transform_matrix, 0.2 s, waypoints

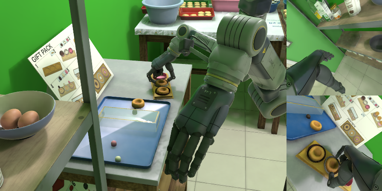R 255 -547 21, 0 0 -100, 95 -31 0, 34, tips 16 14 110, 15 81 111, 6 45 63, -10 43 56, -22 42 51. L 593 207 303, 0 0 -100, -94 -34 0, 96, tips 15 12 123, 21 -106 124, 4 -106 125, -13 -107 122, -28 -104 102. Base. Camera 881 632 726, -36 -79 -50, -90 43 -4
right matrix: 0.313 0.950 -0.002 0.255 0.950 -0.313 0.000 -0.547 -0.001 -0.002 -1.000 0.021; gripper: 0.034; thumb: 0.016 0.014 0.110; index: 0.015 0.081 0.111; middle: 0.006 0.045 0.063; ring: -0.010 0.043 0.056; little: -0.022 0.042 0.051
left matrix: 0.339 -0.941 -0.003 0.593 -0.941 -0.339 0.003 0.207 -0.004 0.002 -1.000 0.303; gripper: 0.096; thumb: 0.015 0.012 0.123; index: 0.021 -0.106 0.124; middle: 0.004 -0.106 0.125; ring: -0.013 -0.107 0.122; little: -0.028 -0.104 0.102
base: 0.000 0.000 0.000

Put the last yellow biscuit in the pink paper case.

right matrix: 0.314 0.950 -0.002 0.255 0.950 -0.314 0.000 -0.547 -0.001 -0.002 -1.000 0.023; gripper: 0.035; thumb: 0.015 0.013 0.110; middle: 0.006 0.044 0.069; ring: -0.010 0.041 0.062; little: -0.022 0.040 0.056
